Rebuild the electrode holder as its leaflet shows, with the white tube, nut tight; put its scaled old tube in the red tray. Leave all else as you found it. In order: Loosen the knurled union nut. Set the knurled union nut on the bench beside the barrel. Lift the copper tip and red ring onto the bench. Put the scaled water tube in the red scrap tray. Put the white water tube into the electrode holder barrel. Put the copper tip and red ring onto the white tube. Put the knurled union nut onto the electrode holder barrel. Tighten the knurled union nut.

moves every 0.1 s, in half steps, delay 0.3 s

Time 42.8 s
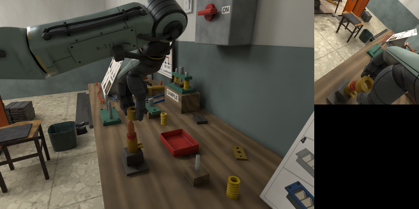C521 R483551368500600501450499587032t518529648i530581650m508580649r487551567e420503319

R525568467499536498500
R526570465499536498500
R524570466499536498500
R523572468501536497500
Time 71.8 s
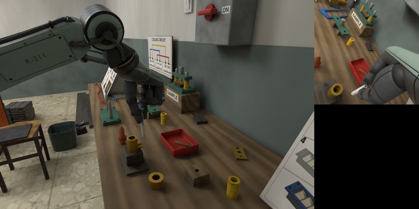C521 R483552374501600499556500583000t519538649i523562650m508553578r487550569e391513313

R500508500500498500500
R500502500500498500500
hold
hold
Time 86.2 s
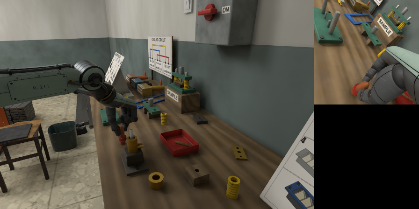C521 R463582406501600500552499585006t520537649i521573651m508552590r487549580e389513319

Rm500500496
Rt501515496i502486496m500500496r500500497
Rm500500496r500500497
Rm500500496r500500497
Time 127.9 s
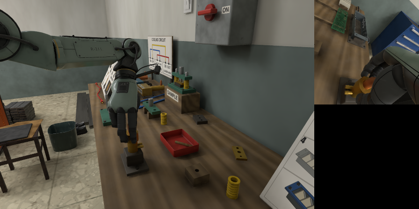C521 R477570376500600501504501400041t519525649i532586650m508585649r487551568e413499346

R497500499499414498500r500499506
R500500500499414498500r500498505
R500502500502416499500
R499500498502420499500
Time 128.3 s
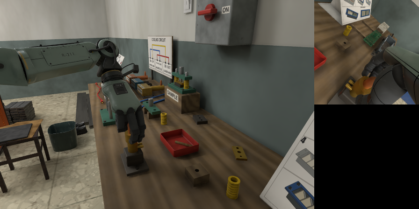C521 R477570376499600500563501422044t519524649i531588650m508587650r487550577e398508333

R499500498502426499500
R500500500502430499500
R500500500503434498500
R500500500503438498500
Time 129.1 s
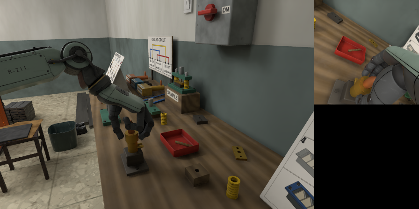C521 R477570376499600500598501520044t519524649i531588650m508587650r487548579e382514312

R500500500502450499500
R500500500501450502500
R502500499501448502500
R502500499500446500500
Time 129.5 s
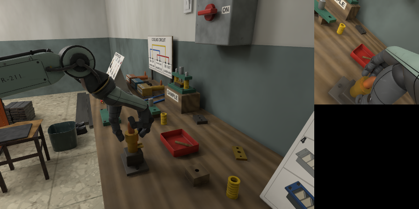C521 R477570376500600500582500557044t519524649i531588650m508587650r487548579e381514310

R500500500500444500500
R500500500501440502500
R500500500501436502500
R502500499500432500500
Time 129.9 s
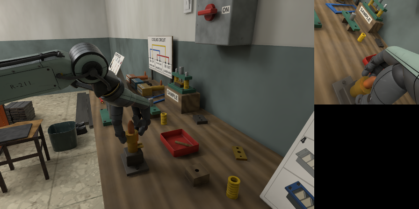C521 R477570376500600499552500586044t519524649i531588650m508587650r487548579e387513312

R502500499498426501500
R500500500499420503500
R500500500499418503500
R500500500498414501500
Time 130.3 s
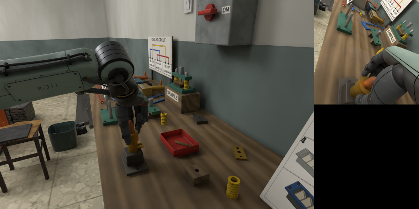C521 R477570376501600500502500600044t519524649i531588650m508587650r487548579e401511316

R500498500498410501500
R500498500498410501500
R500498500497410502500
R500500500497410502500
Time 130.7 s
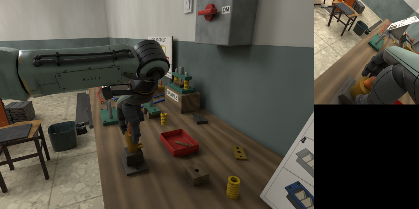C521 R477570376501600500440501580044t519524649i531588650m508587650r487548579e419503324

R500498500497412502500
R498498501498412501500
R498498501497410499500
R498498501497408499500
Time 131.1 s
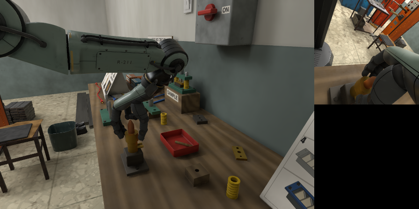C521 R477570376501600501403500524044t519524649i531588650m508587650r487548579e434490336

R500498500497422499500
R499498498495458498500
hold
hold
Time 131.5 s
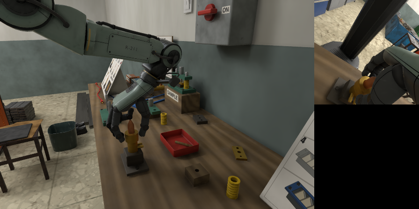C521 R477570377500600502408501460044t519524649i531588650m508587650r487548579e437482348

R500500500
R500500500500500500500
Rt500503500i500496500m501498500
R500500500500502500500t500505500i500494500m501496500
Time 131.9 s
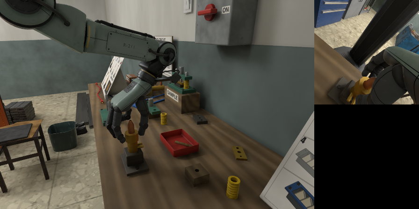C521 R477570376501600500410500456044t519524649i531588650m508587650r487548579e436482349

Ri500494500m500496500
R500498500501502502500t500500501i500494500m500496500
R500498500501506502500t500499500i500499500m500496500
R500500500500516500500m500496501
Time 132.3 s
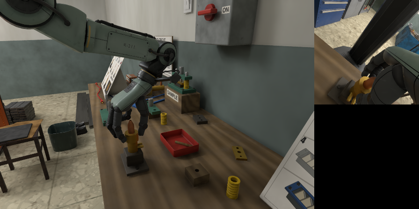C521 R477570376500600500410500456037t519527649i531583650m508584650r487548579e436482349

R501500502500534500500t500502499i500497499m500501500
R501500502500562500500t501512498i499492498m500496498r500500499
R502500499500582500500t502523495i498487497m499491496r500500497
R501500497502586499500t504532491i498482495m499485494r500500496
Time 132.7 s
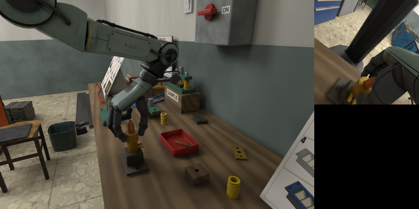C521 R477570377500600500405500469037t519526649i531582650m508582651r487548579e438482347

R501500497502588499500
R499500498503588501500r500500497
R499500498503588501500t506530491i497483495r500500497
R499500498502588499500r500500497
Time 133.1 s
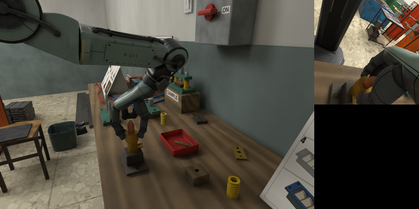C521 R477570377501600499405501532032t517529648i532581650m508581649r487548576e433491335

R498500497500590500500r500501497
R496500498500590500500r500501497
R497500499502588499500
R497500499502584499500m500488496r500501497
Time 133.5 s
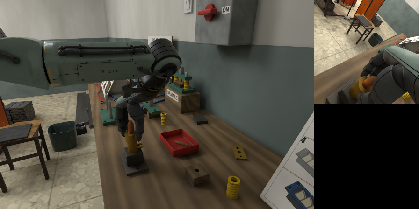C521 R477570377500600499446501584032t517529648i532581650m508580649r487549572e418503323

R497500499502580499500
R496500500501576497500
R496500500501570497500t507531491r500502499
R496500500500566500500
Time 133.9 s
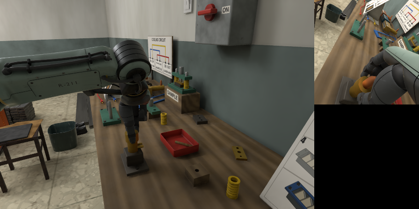C521 R477570376499600500508500600032t517529648i532581650m508580649r487550569e400511316

R497500502500560500500
R497500502499556498500
R497500502499554498500
R497500502501554497500
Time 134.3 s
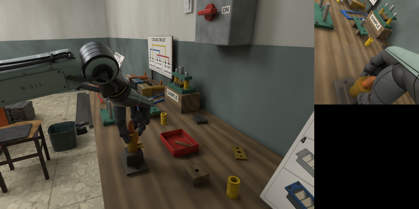C521 R477570376499600500555501583032t517529649i532581650m508580649r487552568e387513312

R497498502501552497500
R497500502500550500500
R498500504500552500500
R498500504497552499500
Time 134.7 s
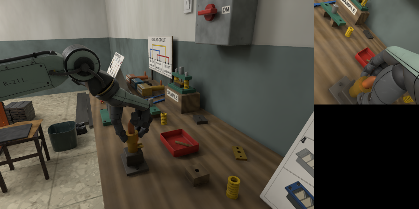C521 R477570376500600500584500554032t518529649i532581650m508580649r487552568e381514310

R498500504497552499500t508531490i497482494
R499500503500554500500
R499500503500558500500
R499500503500562500500
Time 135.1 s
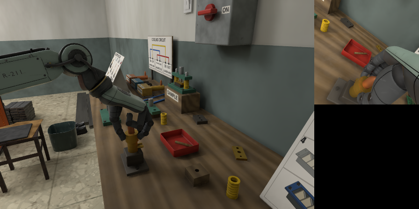C521 R477570376500600500598500518032t518529648i532581650m508580649r487552568e382514312

R500500504498560501500
R500500504498554501500
R500500504498550501500
R500500504498550501500
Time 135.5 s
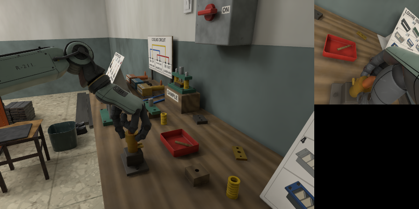C521 R477570376500600501596500473032t518530648i532581650m508580649r487552568e386513318

R502500503498550501500
R502500503498550501500
R502500503498550501500t509530491
R501500502500550500500
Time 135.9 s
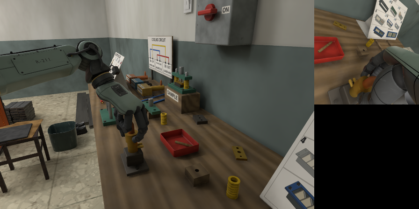C521 R477570376500600500579500439032t517529648i532581650m508580649r487552568e393511327

R501498502500550500500
R501500502498550501500t512530491i496482495m500487495
R501498502498536501500
R500498500498516501500
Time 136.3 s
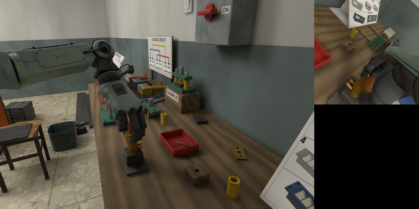C521 R477570376500600501552500415032t515530648i532580650m508581650r487552568e400507335

Rt514530491m499485495
hold
hold
R499500498501518502500
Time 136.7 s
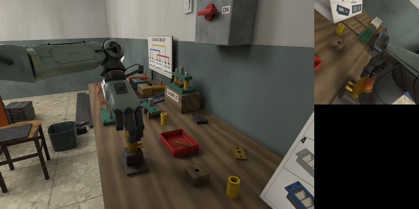C521 R477570377500600500538500408031t515530648i532580650m508581650r487552568e404504339

R499500498501536502500t515531490
R500500500500546500500
R497500499500548500500
R497498499500534500500
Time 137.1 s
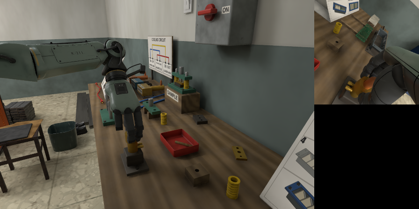C521 R477570377500600500527500404031t516530648i532579650m508581650r487552568e407502342

hold
R496498500501506502500
hold
hold
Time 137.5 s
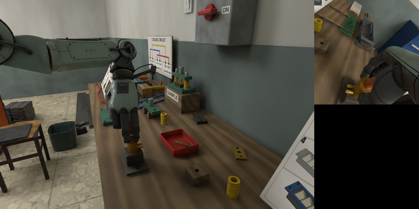C521 R478570377501600500505500400031t516530648i532579650m508582650r487552568e412499346

R496500500500520500500t516531490m499484494
R496500500500540500500
R496498500500536500500
R495500498501518502500
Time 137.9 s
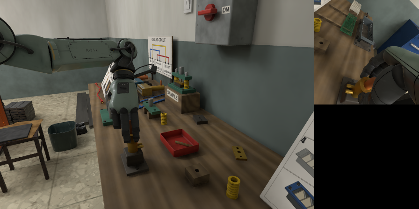C521 R477570377500600500500500400031t516530648i532579650m508582650r487552568e414498347

R495498498501508502500
Rt518531490i495483495
Rt514528492i496485495m499485494
Rt508513498i498493498m500493498
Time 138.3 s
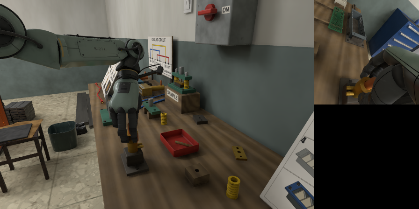C521 R478570376500600500486500401031t516530648i532578650m508582650r487552568e417495348

R494500501t500499500i501500500m501500500
Ri500501500m500501500
R496500500
Rt501500500i499500500m499501500
Rt500499500i499500500m500502500
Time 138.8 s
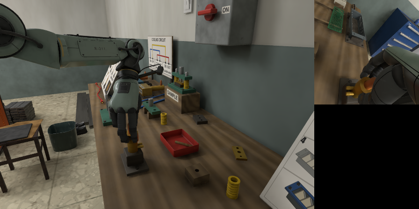C521 R477570376500600500486500401034t515528648i533580650m509583650r487552568e417495348

R500496500500496500500t501495500i499505499m500505500r500499502
R500492500500490500500t502492500i499510499m500508500r500498506
R498488501500482500500t503491500i498514499m500510500r500497508
R500482500500474500500t502491500i499512500m500511500r500498508
